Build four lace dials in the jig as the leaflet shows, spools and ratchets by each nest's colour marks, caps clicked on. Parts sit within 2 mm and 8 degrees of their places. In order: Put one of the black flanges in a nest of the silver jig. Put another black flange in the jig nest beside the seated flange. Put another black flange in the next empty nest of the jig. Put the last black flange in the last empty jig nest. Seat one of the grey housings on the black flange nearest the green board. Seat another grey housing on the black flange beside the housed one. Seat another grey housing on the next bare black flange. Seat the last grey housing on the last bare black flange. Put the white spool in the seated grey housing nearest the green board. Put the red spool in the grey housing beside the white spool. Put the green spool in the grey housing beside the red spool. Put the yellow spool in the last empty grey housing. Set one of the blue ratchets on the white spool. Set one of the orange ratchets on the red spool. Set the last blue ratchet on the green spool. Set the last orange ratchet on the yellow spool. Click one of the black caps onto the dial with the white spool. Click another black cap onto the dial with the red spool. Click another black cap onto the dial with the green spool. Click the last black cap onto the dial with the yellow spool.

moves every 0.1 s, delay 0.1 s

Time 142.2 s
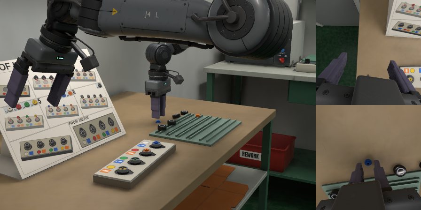C515 R499607613500600500548500588026e568515586 L436557462457590511558518580094e531513402

R500506500
R500504499
R500502500
hold
hold
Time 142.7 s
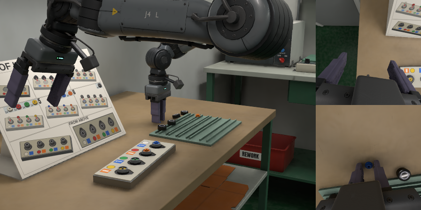C515 R499610613500600500548500588026e567515586 L435557462457590510558518580094e531513402

R500500500
R500500500500500500474
hold
hold
hold
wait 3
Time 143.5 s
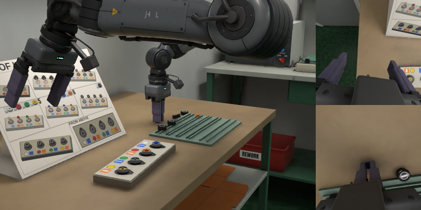C515 R499610613500600500548500588010e567515586 L436557462457590511558518580094e531513402

hold
R500493500
R500485499
R499475494
R498469486500499500500
R496477470500498499500
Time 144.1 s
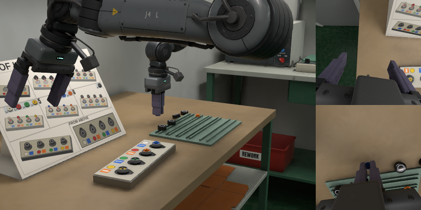C515 R498601611499600501548500588010e569516585 L436557462457590511558518580094e531513402

R494488456500498499500
R492495447
R492499446499498500500
R493500446
R492500447500498500500
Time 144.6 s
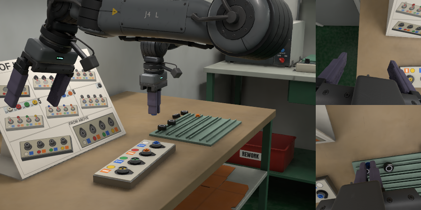C515 R495596586500600500545500589010e570521573 L436557462457590510558518580094e531513402

R492501447
R493500447500498500500
R493500447
R492500447500498500500e495502488
R492500447e492502491
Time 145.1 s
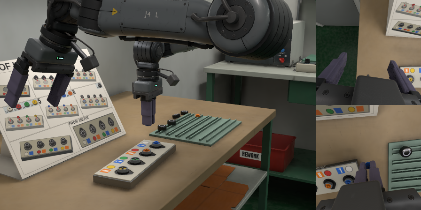C515 R491596555500600501542499591010e571524561 L436557462457590510558518580094e531513402

R492500447499498500500e491502490
R492500446499498500500e489502490
R492500447500498500500e486501492
R492500448e483501491
R493500449499499500500e481501490
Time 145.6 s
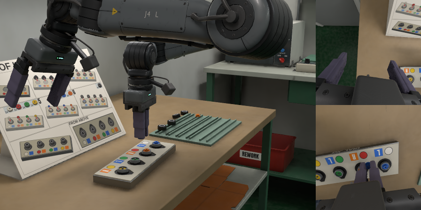C515 R487596525500600501539499592010e565525556 L435557462457590510558518580094e531513402

R494501455499498500500e481501490
R495502464e484500492
R497504477500499500500e488499495
R498505488
R499504496
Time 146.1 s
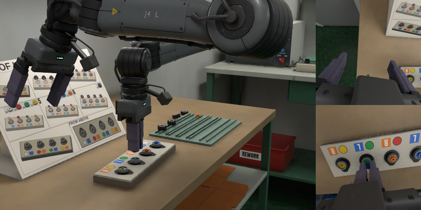C515 R485598506500600501537499593010e555525551 L435557462457590510558518580094e531513402

R499502498
hold
hold
hold
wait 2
R501505500
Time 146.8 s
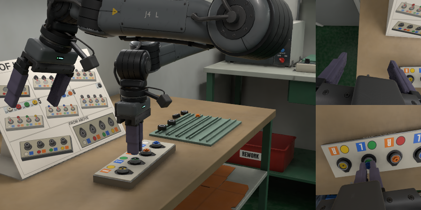C515 R485599505500600500537500593010e554525551 L436557462457590511558518580094e531513402

R501509500
R500508500
R500506500
R500504501
R500503500
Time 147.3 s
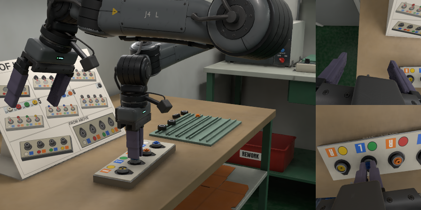C515 R485602505500600500537499593010e553524553 L435557462457590510558518580094e531513402

hold
hold
hold
R500499500500500500516
hold
hold
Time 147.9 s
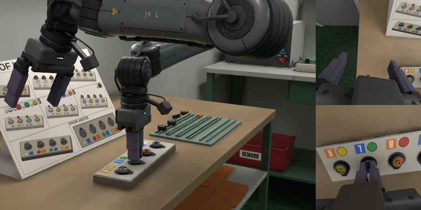C515 R485603505500600500537500593010e552524553 L436557462457590511558518580094e531513402

hold
hold
hold
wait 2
R500493501
R502486504
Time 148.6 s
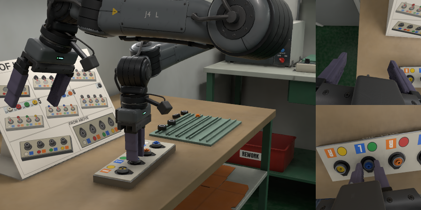C515 R485603505500600500537500593026e552524553 L436557462457590511558518580094e531513402

R507486516500501500500
R513489529
R518493541500501500500
R521498547500502500500
R522501549
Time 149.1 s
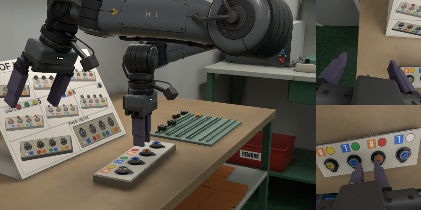C515 R490596517500600500538500593026e564525554 L436557462458590511558518580094e532513402

R522501549501501500500e527496515
R522500549500502500500e524495514
R522500549500502500500
R522500548
R522501549500502500500
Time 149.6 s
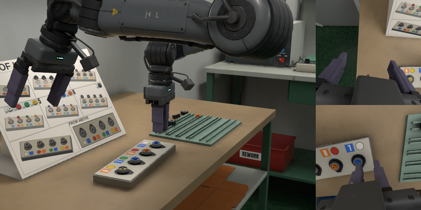C515 R502596545499600500541500591026e580522563 L436557462457590511558518580094e532513402

R521501549
R522500549501502499500
R521500549e515488522
R521500548500501500500
R522500550500502500500
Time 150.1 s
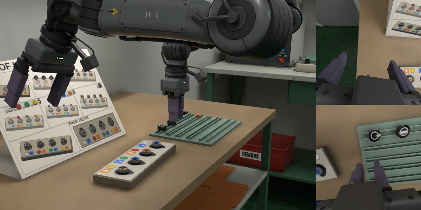C515 R514596572500600500543500590026e590517572 L436557462457590511558518580094e531513402

R522500549500502500500
R522500549500502500500
R522500549
R522500549500501500500
R521501547500502500500
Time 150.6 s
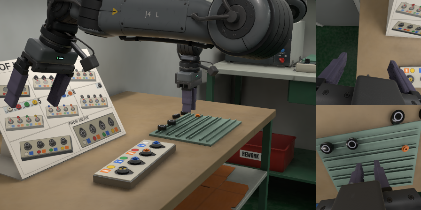C515 R526596600500600500546500589026e597509584 L436557462457590511558518580094e531513402

R518504541
R514507533501501500500
R508509519
R503509506
R500507501
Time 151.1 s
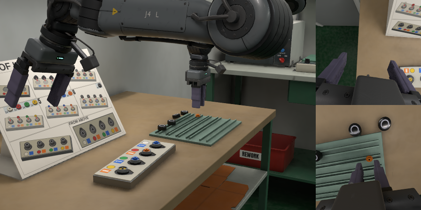C515 R534599620500600500548500588026e599504591 L436557462457590511558518580094e531513402

R500504500
hold
hold
hold
R500505500
R500510500
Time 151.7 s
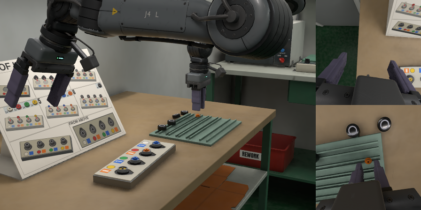C515 R534601620500600501548499588026e598504591 L436557462457590511558518580094e531513402

R499510499
R499509500
R500506501
R500504500
R500502500
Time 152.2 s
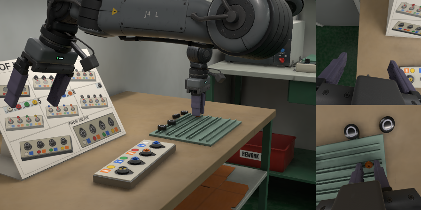C515 R534606620500600501548499588026e597505590 L435557462457590510558518580094e531513402

hold
hold
hold
hold
R500500500500500500474
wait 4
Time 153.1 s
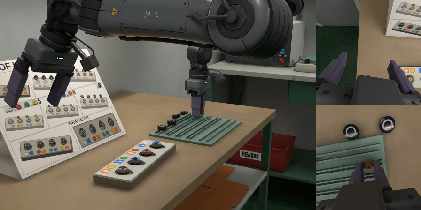C515 R534606620500600501548499588025e596505590 L436557462457590511558518580094e531513402

hold
hold
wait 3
R500493500
R500486498
R497480492
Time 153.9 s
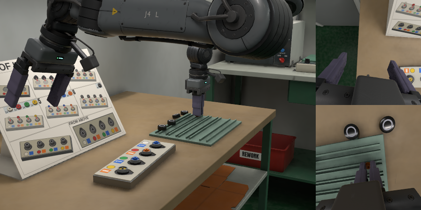C515 R534605620500600501548499588010e597505590 L435557462457590510558518580094e531513402

R492477482
R486484468499499500500
R481494457
R479499452500499500500
R478500452500499500500
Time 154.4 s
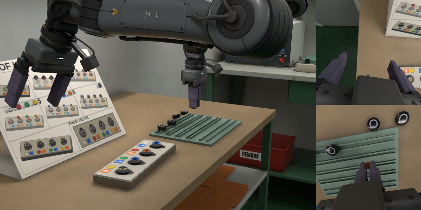C515 R528596607500600500548500588010e598507587 L436557462457590511558518580094e531513402

R478500453500499500500
R478500453500499500500
R479500452
R479500452500499500500
R479500453500498500500
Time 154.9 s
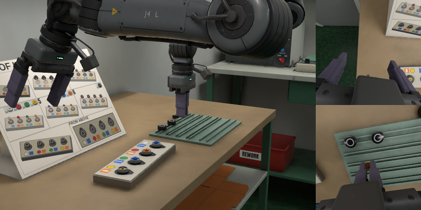C515 R517596580500600501546499589010e593515576 L435557462457590510558518580094e531513402

R479500453
R479500453499499500500
R479500453
R479500453500499500500
R480500452
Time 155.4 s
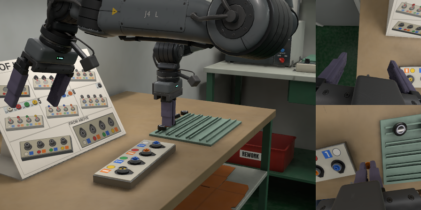C515 R505596553500600500544500590010e583521564 L435557462457590510558518580094e531513402

R479500453500499500500
R479500453500499500500
R479499453500499501500
R479499452
R479500453500499500500
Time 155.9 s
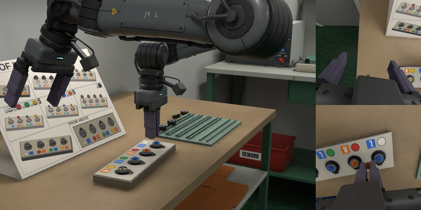C515 R494596526500600501542499591010e571524557 L435557462457590510558518580094e531513402

R479500453500498500500e465502485
R479500453e464500483
R480500455499499500500e466497481
R483501460
R486502468
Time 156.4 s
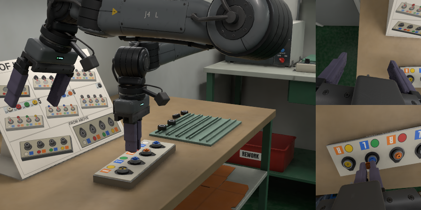C515 R483597500500600501540499592010e552525548 L435557462457590510558518580094e531513402

R491504481
R496505491
R499504497
R499502498
hold
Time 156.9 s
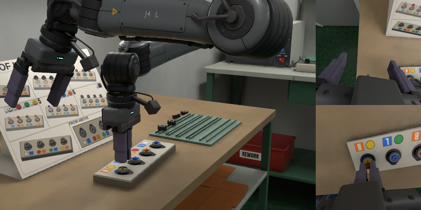C515 R478599490500600501540500592010e544523543 L436557462457590510558518580094e531513402

R500500499500499500500
hold
hold
hold
R500505500
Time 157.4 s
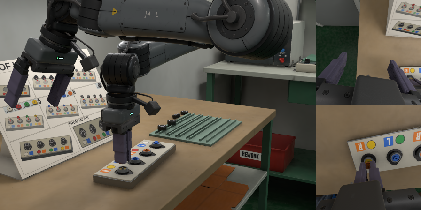C515 R478599490500600500539500592010e544523543 L436557462457590511558518580094e531513402

R500509500
R500508500
R500506501
R500504501
R500503500
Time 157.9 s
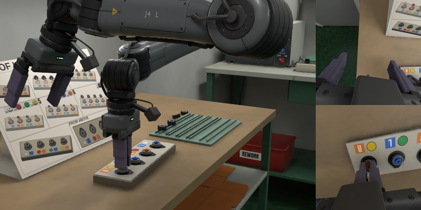C515 R478602490500600500539500592010e542522544 L436557462457590510558518580094e531513402

hold
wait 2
R501500500500500500516
R501499500
hold
hold
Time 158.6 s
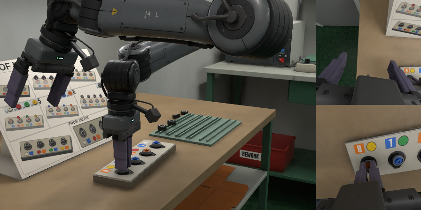C515 R479603490500600500539500592010e542522544 L436557462457590511558518580094e531513402

hold
hold
hold
hold
R500494501500500500515
R500487503
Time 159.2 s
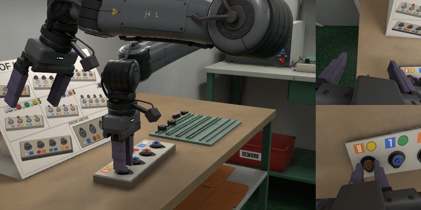C515 R479602490500600501539500592026e542522544 L436557462457590511558518580094e531513402

R504486514500501500500
R508488527
R511493539500501500500
R512497546500502500500
R513500549
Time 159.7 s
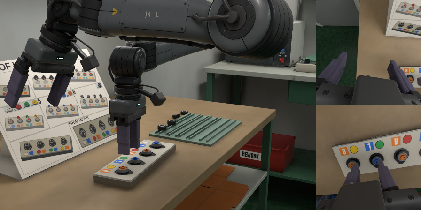C515 R482596504500600500541500591041e552524548 L436557462457590511558518580094e532513402

R514501549500501500500e524501516
R514501549500501500500e522500514
R513500550501502500500e522499511
R514500549e520498508
R513501549500502499500e518497508
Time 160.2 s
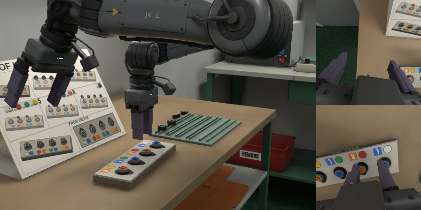C515 R489596531499600500544500590041e566525556 L436557462458590511558518580094e532513402

R513500549e515497507
R514500549500501500500e514498508
R513501549500502500500e511498509
R513501550
R512500549501501500500
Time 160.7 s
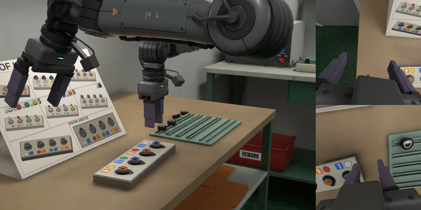C515 R496596559500600500546500589041e575524561 L436557462457590511558518580094e531513402

R513501547501502500500
R512505540
R508508530500501500500
R504509517
R501509506
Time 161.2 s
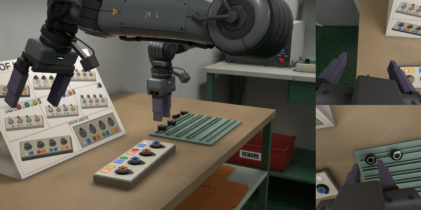C515 R502599581500600500548500588041e578521570 L436557462457590511558518580094e531513402

R501506501
R500503500
hold
hold
hold
R501505499
